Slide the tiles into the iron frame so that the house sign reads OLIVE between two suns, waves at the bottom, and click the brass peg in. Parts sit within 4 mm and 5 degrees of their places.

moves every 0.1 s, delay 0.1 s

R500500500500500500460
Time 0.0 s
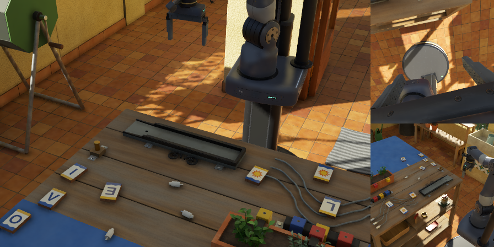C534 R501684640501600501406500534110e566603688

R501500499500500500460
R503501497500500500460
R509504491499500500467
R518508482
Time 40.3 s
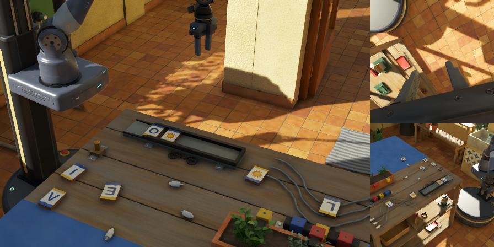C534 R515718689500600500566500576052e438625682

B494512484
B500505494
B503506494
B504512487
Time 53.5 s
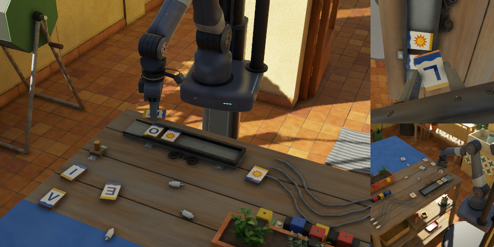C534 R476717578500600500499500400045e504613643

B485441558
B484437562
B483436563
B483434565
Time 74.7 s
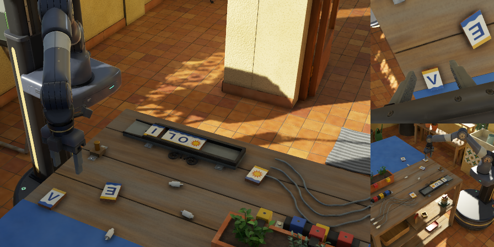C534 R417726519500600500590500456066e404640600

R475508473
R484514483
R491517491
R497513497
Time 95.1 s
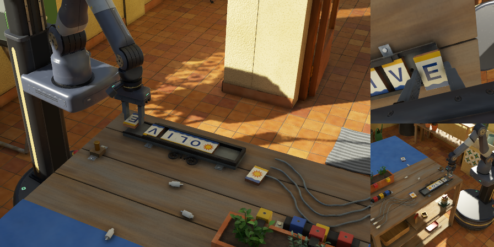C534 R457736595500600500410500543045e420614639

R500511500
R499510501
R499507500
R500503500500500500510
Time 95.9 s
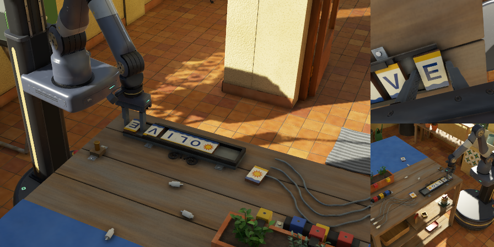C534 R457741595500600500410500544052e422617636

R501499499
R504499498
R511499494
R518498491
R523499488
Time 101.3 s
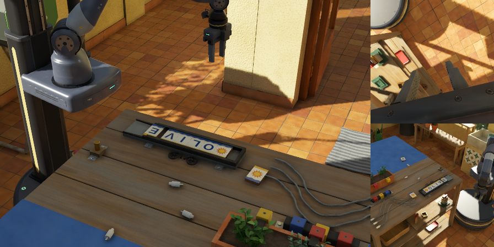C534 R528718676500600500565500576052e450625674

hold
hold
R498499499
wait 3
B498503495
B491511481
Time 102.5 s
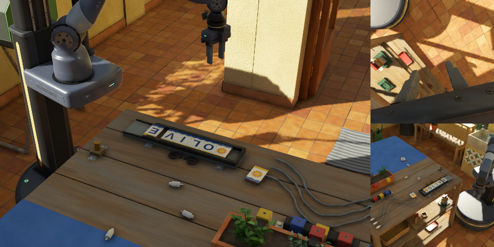C534 R526718672500600500572500569052e448624677

B482523460
B491512479
B498504492
B503505493
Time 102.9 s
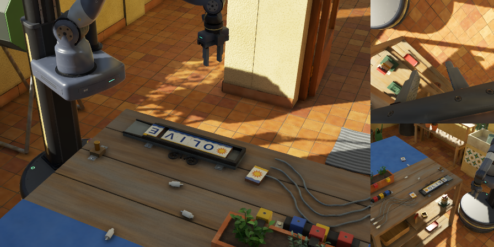C534 R523718667500600500580500560052e447624682

B505512487
B506520480
B507527473
B509533466
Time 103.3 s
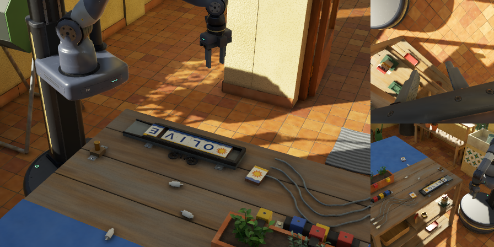C534 R527718663500600500582500557052e451624681

B512538460
B514543454
B516548448
B517552445
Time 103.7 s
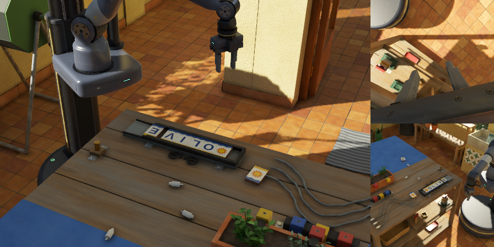C534 R536718653500600500589500546052e464624680

R499499500 B519556440
B520559437
B522562433
B523565430
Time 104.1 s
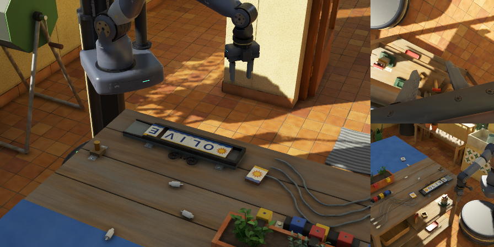C534 R550717632500600500596500527052e487624672

B523566430
B524568427
B524568426
B524567427
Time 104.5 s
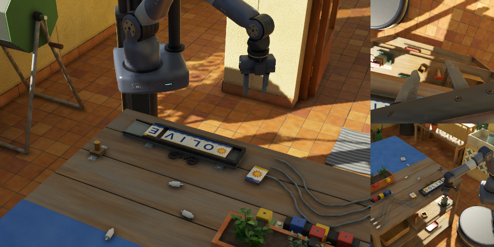C534 R558718611500600500600500508052e502624663

B523567428
B522566430
B522563432
B521560435
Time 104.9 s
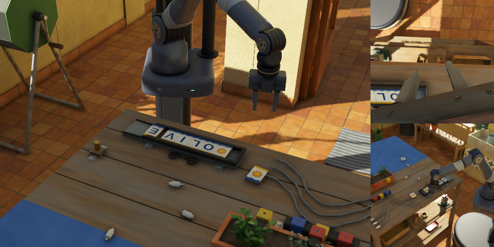C534 R563718581500600500599500484052e522624644

B520558438
B518554442
B517550447
B515545452
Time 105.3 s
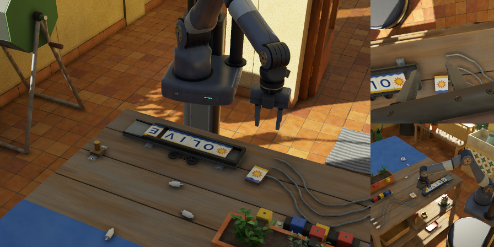C534 R561718559500600500594500466052e533624629

B513540457
B511535462
B509529469
B506523476
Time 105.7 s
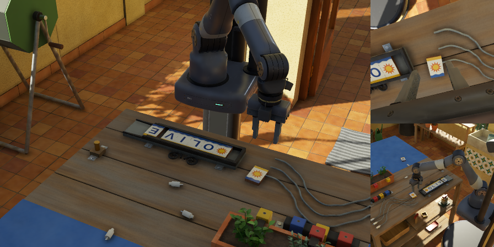C534 R558718544500600500589500454052e538624618

B504517482
B503510490
hold
hold
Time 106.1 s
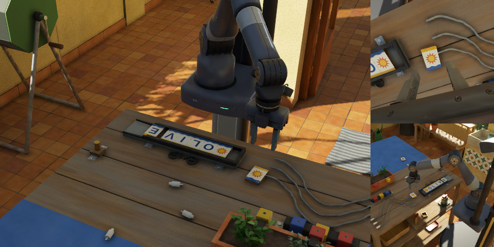C534 R556718538500600500587500450052e540624614

hold
hold
R500500501500500500514
R498504500
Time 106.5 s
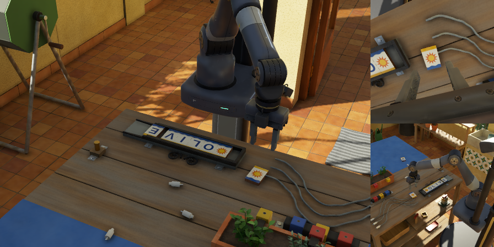C534 R556718539500600500587500450052e540624614

R496509499
R494516498500501500500
R493521497
R494519497500501500500
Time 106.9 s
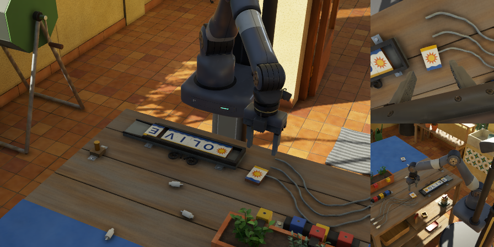C534 R555722538500600500587500450066e539626613

R497513499
R499515501
R499518501
R500515501
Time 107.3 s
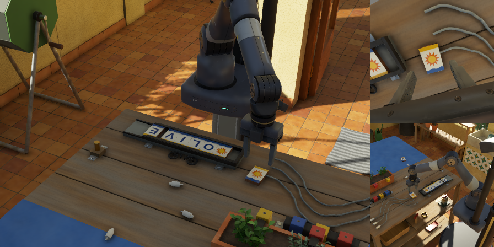C534 R554730537500600500586500449066e539629609

R500509501
hold
hold
hold
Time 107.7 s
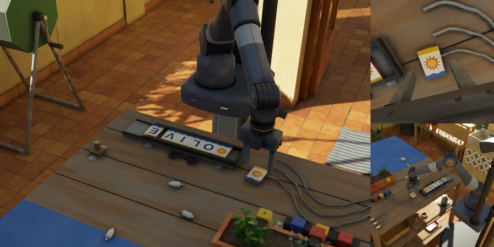C534 R554734537500600500586500449066e540631607

R499501501
R499504501
R500511501500501500500
R500516501
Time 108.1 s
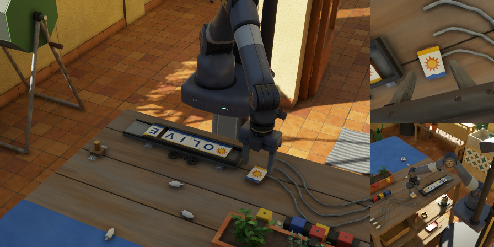C534 R553736537500600500586500449066e540631607

R500517501
R499515501
R499510501
hold
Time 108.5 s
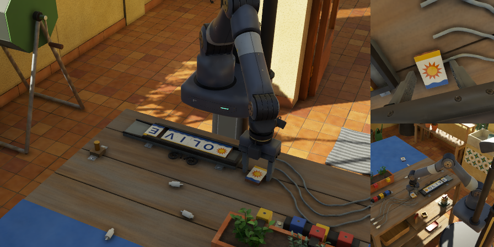C534 R553743537500600500586500448066e540634604

hold
R500499501500500500474
hold
hold
hold
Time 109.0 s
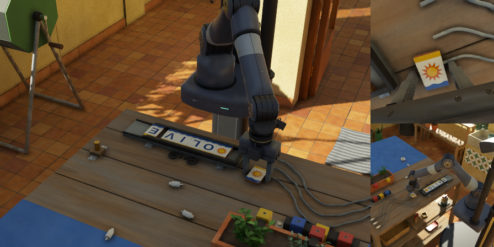C534 R553744537500600500586500448056e540635604

hold
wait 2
R499499501499500500494
hold
hold
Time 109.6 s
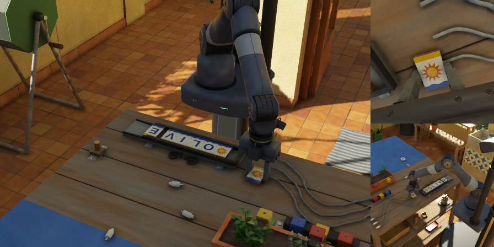C534 R553744537500600500586500448045e540635604

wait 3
R500496501
R500490501
R499478502500501500500
R496469504500503500500
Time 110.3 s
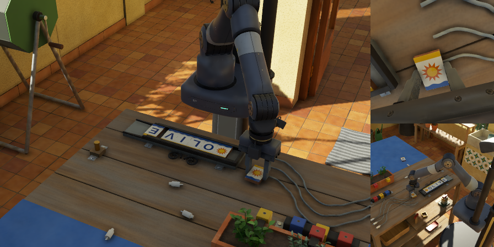C534 R553741537500600500586500448045e540633606

R487465509500511499500
R477468515501521499500
R466479522501530500500
R459490527500537500500
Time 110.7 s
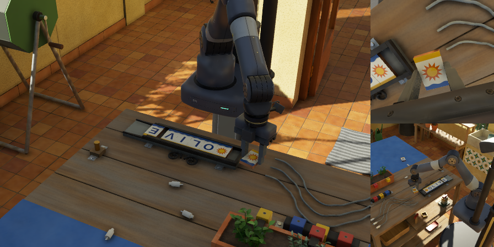C534 R548729540500600500576500434045e536626612

R455496530500541500500
R454498530500542500500
R453499530501542500500
R453499530501542500500
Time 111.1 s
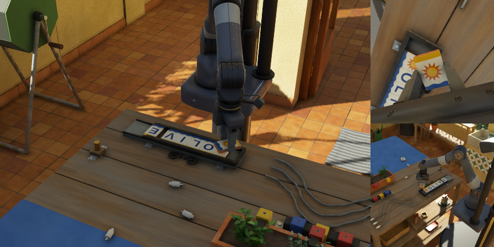C534 R529726552500600500526499403045e528618621

R454499530500542500500
R454499530500541500500
R454500530500541500500
R454500530501542500500
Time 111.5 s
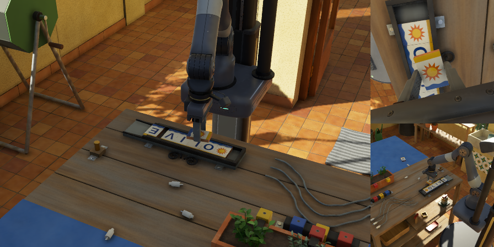C534 R506726566501600500456500410045e518613631

R454499530501542501500
R454499530500542501500
R454499530500542500500
R454499530500542500500
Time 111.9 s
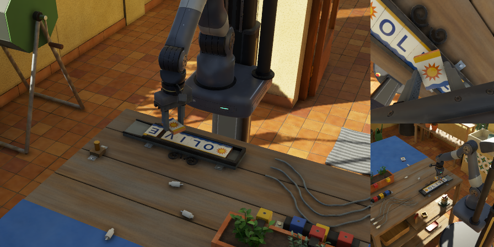C534 R486726578500600500411500454045e510611637

R454500530500542500500
R455500529500541500500
R459503527501537500500
R464508523501532500500
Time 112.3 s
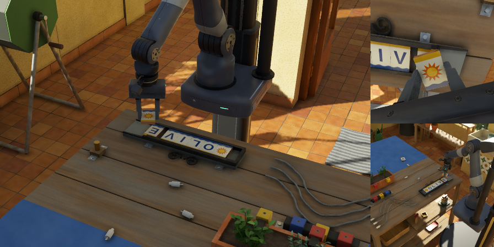C534 R466726590500600500401500515045e503612641

R475515516500523500500
R487519509500513501500
R495515504
R499509501
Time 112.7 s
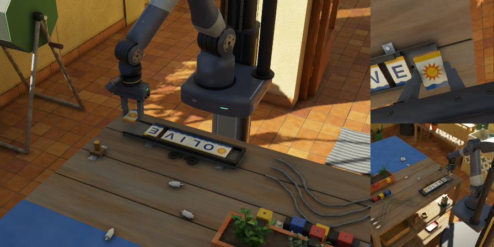C534 R457733596500600500410500543045e497614639

hold
hold
hold
hold
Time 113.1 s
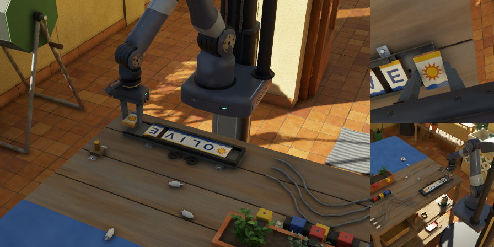C534 R457735596500600500410500543045e496615639

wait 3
R502501499
R503503499500501500500
R504506500
R504509500
R502510500
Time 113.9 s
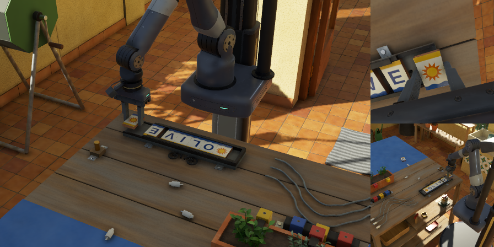C534 R458737595500600501410500544045e496616637

R500510500
R500507501
R500504501499500500510
R500501501499500500507
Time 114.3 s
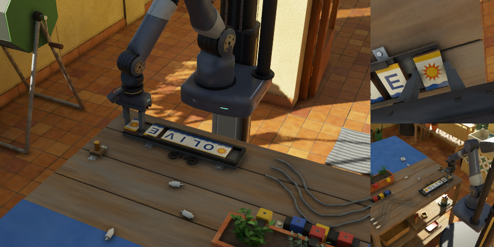C534 R458740595500600500410500544045e495617636

hold
hold
R500499500
R500496500
R500492500
